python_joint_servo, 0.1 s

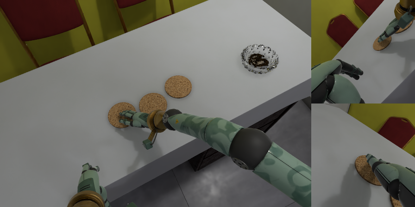R joints 101 -23 1 51 -123 13 145, 530 56 762, -5 32 -95, 97 23 2, 23, tips 47 87 62, 22 120 81, 5 125 90. L joints 161 28 9 132 68 24 -85, 388 197 886, 0 0 -100, -100 0 0, 81, tips 13 10 103, 18 -89 104, 3 -90 105. Torso joints 588. Camera 245 88 1420, 47 -18 -87, -46 -89 -6
right.servo_j([1.767, -0.402, 0.015, 0.893, -2.148, 0.234, 2.534])
right.gripper.move(0.023)
right.move_thumb(0.047, 0.087, 0.062)
right.move_index(0.022, 0.120, 0.081)
right.move_middle(0.005, 0.125, 0.090)
left.servo_j([2.808, 0.482, 0.155, 2.298, 1.196, 0.425, -1.489])
left.gripper.move(0.081)
left.move_thumb(0.013, 0.010, 0.103)
left.move_index(0.018, -0.089, 0.104)
left.move_middle(0.003, -0.090, 0.105)
torso.move(0.588)

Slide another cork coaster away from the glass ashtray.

right.servo_j([1.928, -0.381, 0.061, 1.055, -2.114, 0.261, 2.500])
right.gripper.move(0.020)
right.move_middle(0.001, 0.121, 0.094)
left.servo_j([2.813, 0.482, 0.155, 2.303, 1.195, 0.428, -1.487])
